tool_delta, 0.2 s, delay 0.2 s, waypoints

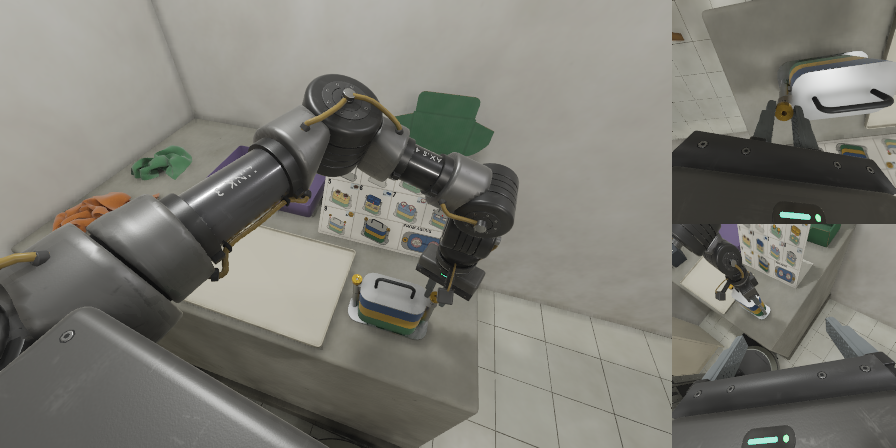R 446 284 132, -31 71 64, 90 0 43, 110. L 216 557 313, 0 100 0, -77 0 64, 23. Base. Camera 710, 0 73 69, 100 0 0

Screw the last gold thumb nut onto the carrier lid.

R501500500 L500500502500500500494 B500500500
